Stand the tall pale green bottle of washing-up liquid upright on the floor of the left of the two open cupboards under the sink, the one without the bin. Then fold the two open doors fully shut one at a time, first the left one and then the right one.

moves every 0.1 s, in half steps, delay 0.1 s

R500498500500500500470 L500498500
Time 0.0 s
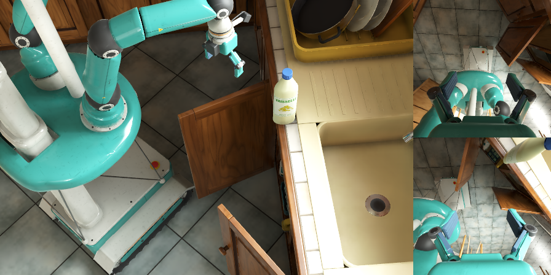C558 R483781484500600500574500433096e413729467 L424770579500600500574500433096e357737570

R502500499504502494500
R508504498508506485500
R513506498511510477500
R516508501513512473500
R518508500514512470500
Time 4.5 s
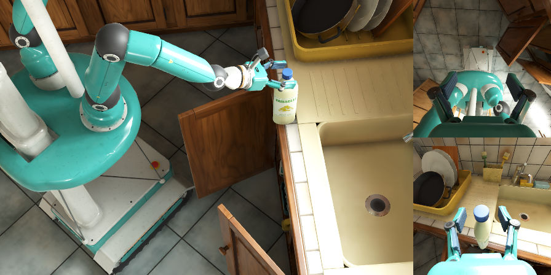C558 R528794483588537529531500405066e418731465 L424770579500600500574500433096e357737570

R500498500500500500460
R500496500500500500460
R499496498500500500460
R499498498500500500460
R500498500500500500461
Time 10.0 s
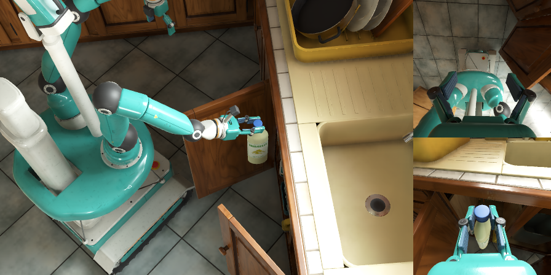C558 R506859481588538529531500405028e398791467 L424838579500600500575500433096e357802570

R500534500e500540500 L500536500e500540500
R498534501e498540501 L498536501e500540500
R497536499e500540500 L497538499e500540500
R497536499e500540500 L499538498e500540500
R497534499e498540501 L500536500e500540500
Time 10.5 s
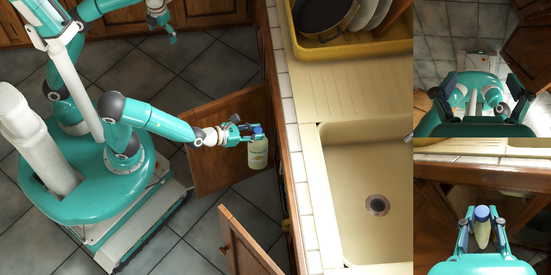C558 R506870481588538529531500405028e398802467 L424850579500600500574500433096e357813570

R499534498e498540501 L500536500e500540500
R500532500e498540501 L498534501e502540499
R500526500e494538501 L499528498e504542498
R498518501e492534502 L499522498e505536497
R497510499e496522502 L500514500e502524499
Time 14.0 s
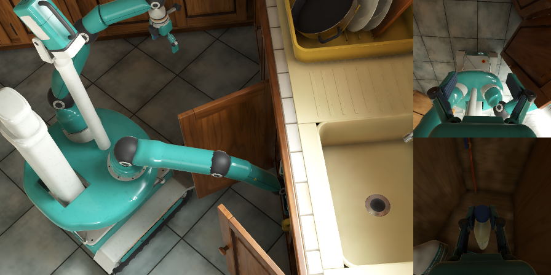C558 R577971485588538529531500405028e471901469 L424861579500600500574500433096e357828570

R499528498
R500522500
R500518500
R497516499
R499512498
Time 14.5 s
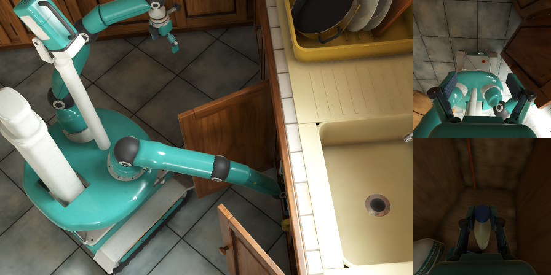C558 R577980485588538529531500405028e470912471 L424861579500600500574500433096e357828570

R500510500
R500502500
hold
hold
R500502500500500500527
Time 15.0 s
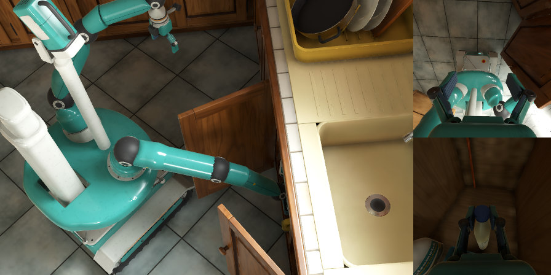C558 R577982485588537529531500405028e469915471 L424861579500600500574500433096e357828570

hold
hold
hold
hold
hold
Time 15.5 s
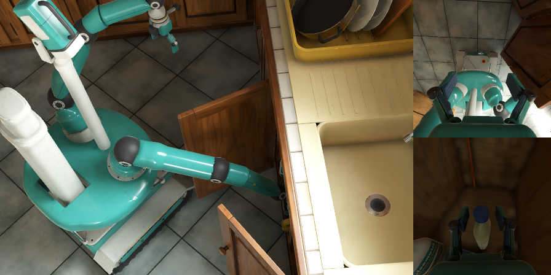C558 R577982485588538529531500405056e469916471 L424861579500600500574500433096e357828570

R489494497500498500500
R470486490501498502500
R453474483
R439464482501500502500
R430454486498502505500
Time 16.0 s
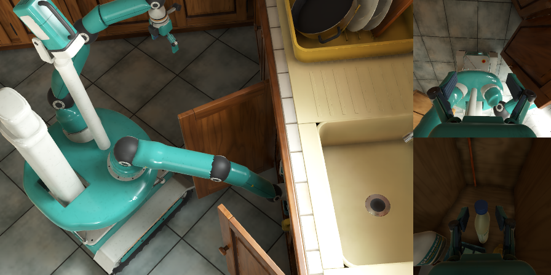C558 R569979482588538529532500405056e470906468 L424861579500600500574500433096e357828570

R430444495497504508500
R437434503498506510500
R443428511497506513500
R448428517497506513500
R455434518497506513500
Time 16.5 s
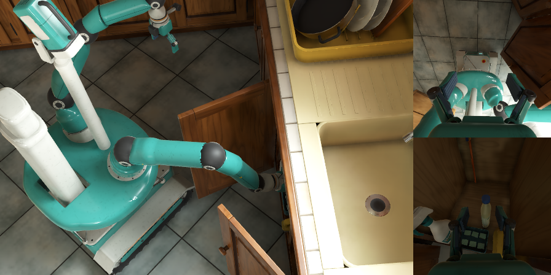C558 R552962482586546524526501404056e467876464 L424861579500600500574500433096e357828570

R469450514498504510500
hold
R496494502
hold
R500496500
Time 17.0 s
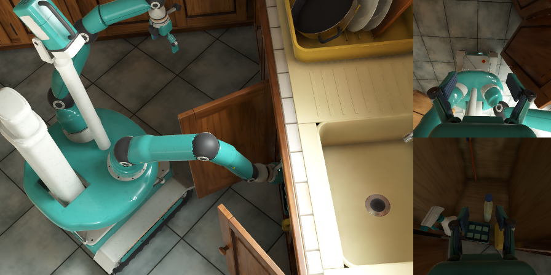C558 R546954484584551521524501403056e462862466 L424861579500600500574500433096e357828570

hold
hold
R503498501
hold
hold
hold
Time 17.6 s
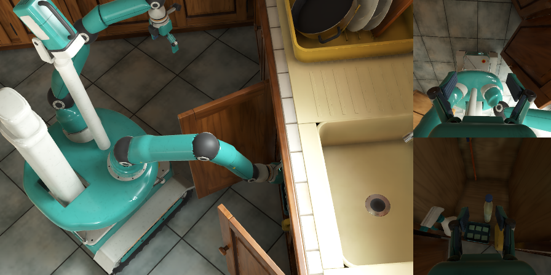C558 R547954484584551521524501403056e462863466 L424861579500600500574500433096e357828570

R480462510499502507460
R459426521497506513460
R450406525498506514460 L497496499
R451408527502502517460
R451406527503500519460
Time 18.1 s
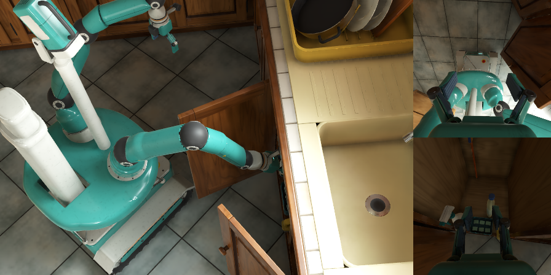C558 R538939489579558518520502402035e454848468 L424861579500600500574500433096e357828570

R451404527503498519500
R451406527502496517500
R451406527504494516500
R449404528504494516500
R449404528504494516500
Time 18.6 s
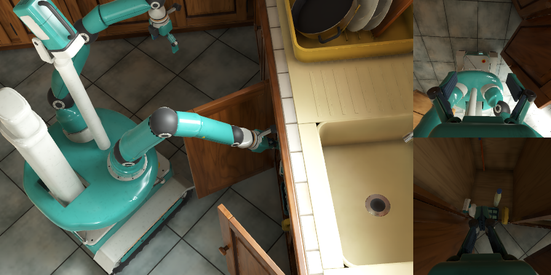C558 R525913496569569522523508403000e433829469 L424861579500600500574500433096e357828570

R447406532504492516500
R447406532503492514500
R446406530501494511500
R444408531498496510500
R443410534496498506500
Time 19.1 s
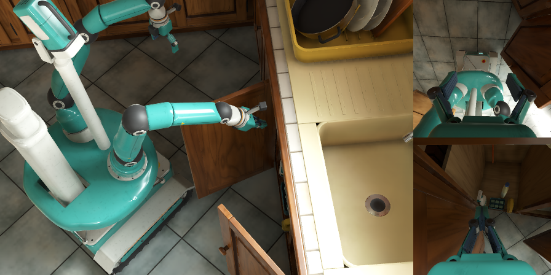C558 R510888504558577526527513404000e414820467 L424861579500600500574500433096e357828570

R441412534494498505500
R439416538493498504500
R436424542492500502500
R430436547489502501500
R422452553487504500500
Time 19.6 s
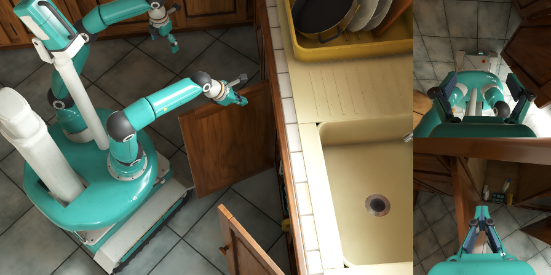C558 R493866515556580521527507404000e402818461 L424861579500600500574500433096e357828570

R417474558486504498500
R416500561483506497500
R419530552479508497500
R424552536476512497500
R440566506474514493500
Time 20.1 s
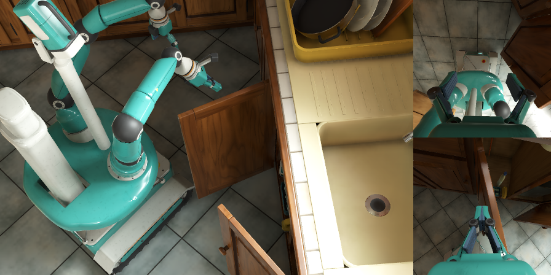C558 R470866529559581504521489403000e407820460 L424861579500600500574500433096e357828570

R460570478473516491500
R485552454478516491500
R509530439482512491500
R525516429487510491500
R533510423487512491500
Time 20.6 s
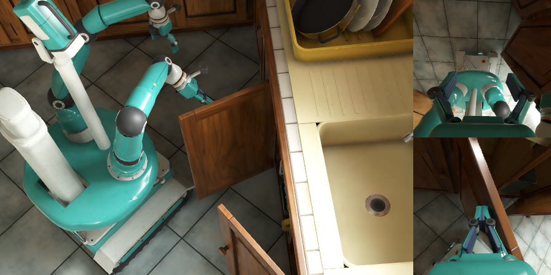C558 R465880519565573479506468406000e409819465 L424861579500600500574500433096e357828570

R541506421487512488500
R548504422487510488500
R554502425487508488500
R559498432489508488500
R567496437491506487500
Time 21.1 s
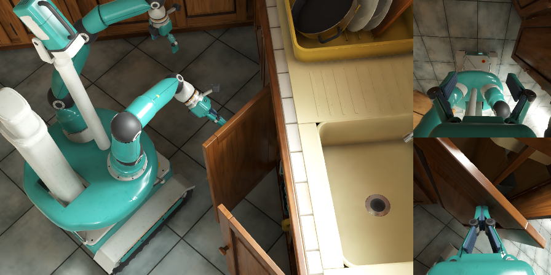C558 R478883498569563465493457410000e406819460 L424861579500600500574500433096e357828570

R571496441491504487500
R577496448491504487500
R580496455491502487500
R580496464494500488500
R577496470494498488500
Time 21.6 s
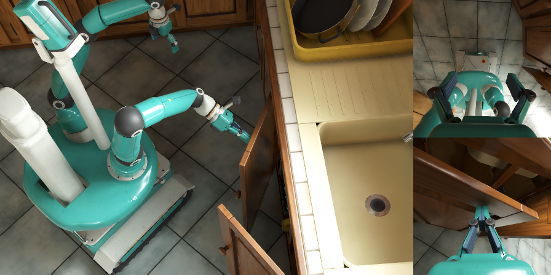C558 R499883483574551457484451414000e408819464 L424861579500600500574500433096e357828570

R573496476494498488500
R568496483496498488500
R562496489497496490500
R555496492498496492500
R546498494498496492500
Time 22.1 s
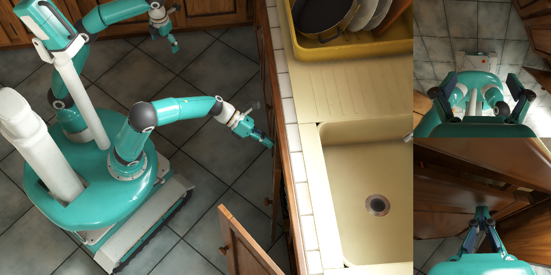C558 R518882478580542457481449416000e418821470 L424861579500600500574500433096e357828570

R540498495499496494500
R532498497498496496500
R523498497498498496500
R513498498
hold
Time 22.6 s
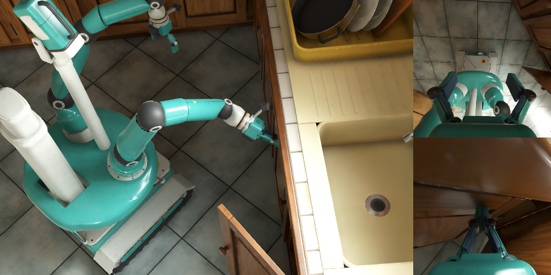C558 R526883477582538458481449416000e424823472 L424861579500600500574500433096e357828570

hold
R494488474503502505500
R477478447504506512500
R461472428504508516500
R453470421505510518500
R451468417506510517500
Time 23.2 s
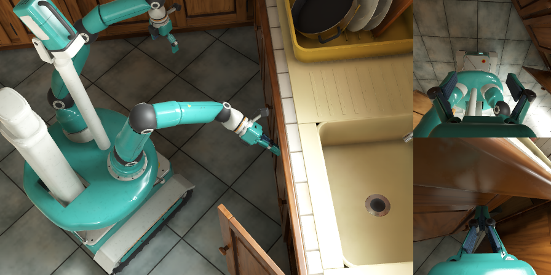C558 R522879467578545456482449416000e417820468 L424861579500600500574500433096e357828570

R451466417506510517500
R453468416505510515500
R453470416505508513500
R451468417503508514500
R451468417502508513500
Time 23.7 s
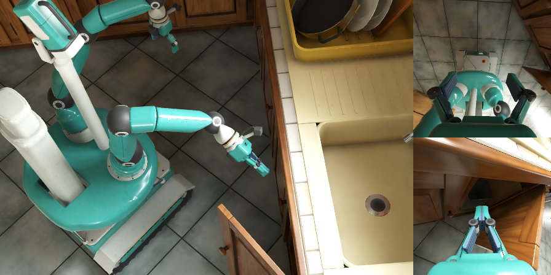C558 R508871443566558453482451415000e401817465 L424861579500600500574500433096e357828570

R453472416504510512500
R452472414503510510500
R450474415503508510500
R450476415502508508500
R450482415502508508500
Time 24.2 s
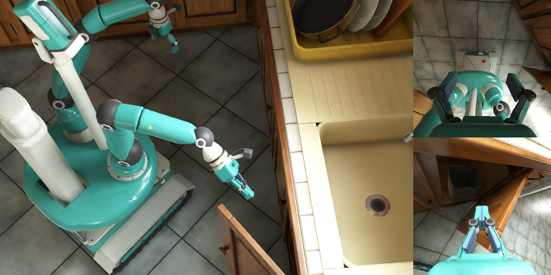C558 R495863420556566450480452414000e394815470 L424861579500600500574500433096e357828570

R451488413502508508500
R453502412504506507500
R458518414505504506500
R470534423506500504500
R483550437510496502500
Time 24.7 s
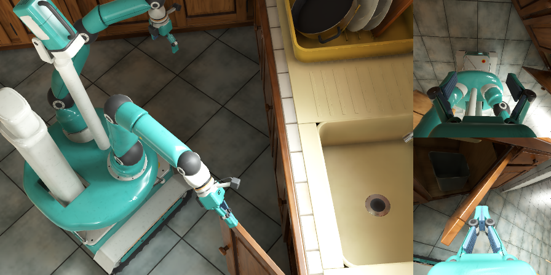C558 R482863396549571450478454414000e401815474 L424861579500600500574500433096e357828570

R500556455513492498500
R511550474511490495500
R509528491507494496500
R502508499
R500498500
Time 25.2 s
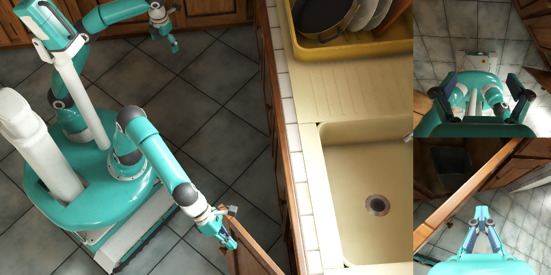C558 R482875385553575460483463409000e410819466 L424861578500600500574500433096e357828570

hold
R504500503
R519512511504494495500
R536522518509490491500
R547522526510488488500
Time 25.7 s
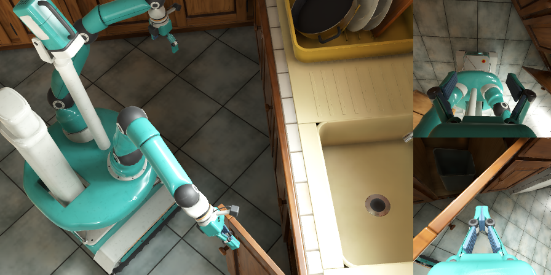C558 R485878386556574463485466407000e410819465 L424861579500600500574500433096e357828570

R551514535509488487500
R561510541511486486500
R567506542511488486500
R568504542508490485500
R568502537507490483500
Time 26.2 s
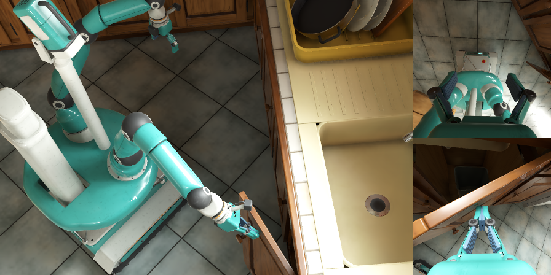C558 R501882397568569477492476403000e414821461 L424861579500600500574500433096e357828570

R567500531508490485500
R565498525506492486500
R560498521504494487500
R554498517504496487500
R547498512503498489500
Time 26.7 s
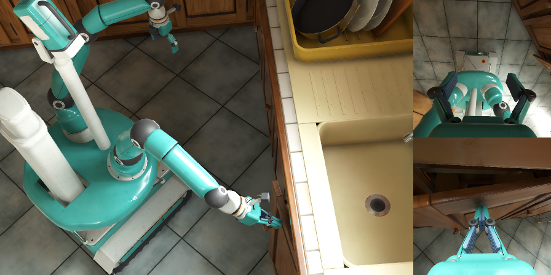C558 R519882404578561486496482402000e420825457 L424861579500600500574500433096e357828570

R543498510504498491500
R538498508503498492500
R530498507501498493500
R525498505501498493500
R520498503502498495500
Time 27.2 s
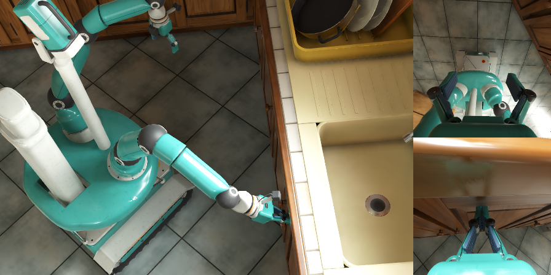C558 R529883407583555489497485401000e425829454 L424861579500600500574500433096e357828570

R510498502
hold
hold
R473494500500500500540
R437490500500500500540
R413486497501500497540
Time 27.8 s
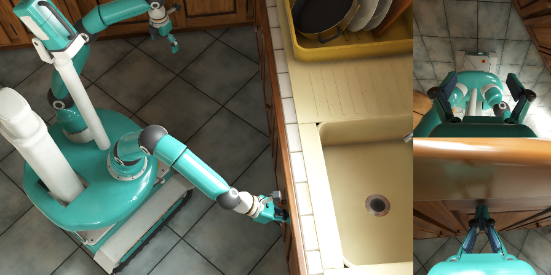C558 R528883407584554490497486401000e425828454 L424861578500600500574500433096e357828570

R411490496502500499540
R419492499501500502540
R434492498500500500540
R462496499500500500540
R487498500499500503537
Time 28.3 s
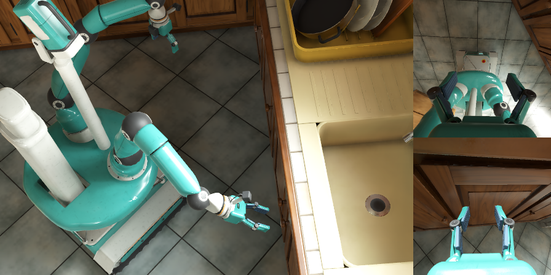C558 R506880407584553490497486401059e413821462 L424861579500600500574500433096e357828570

hold
R499498498500500500500
R500498500
R500498500
hold
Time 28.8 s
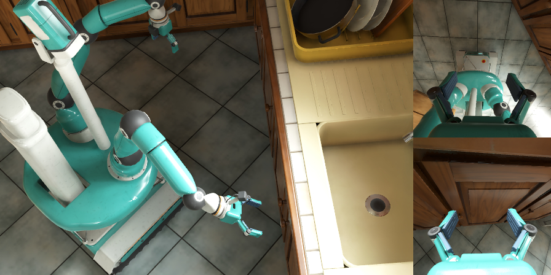C558 R505880407584553490497486401096e412820463 L424861579500600500574500433096e357828570

hold
hold
hold
hold
hold
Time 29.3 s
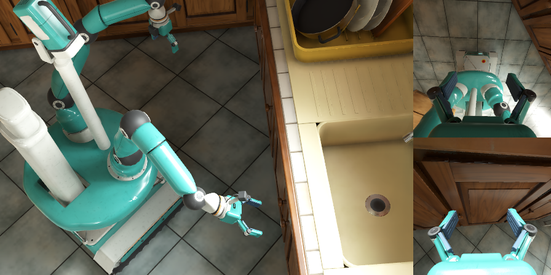C558 R505880407584553490497486401096e412820463 L424861579500600500574500433096e357828570

hold
hold
hold
hold
hold
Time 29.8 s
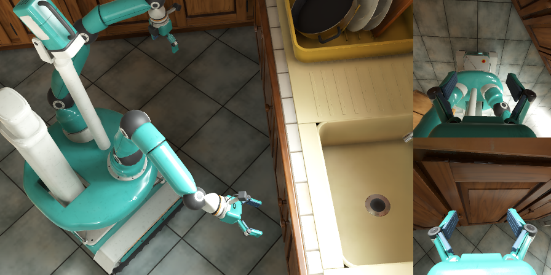C558 R505880407584553490497486401096e412820463 L424861579500600500574500433096e357828570

done
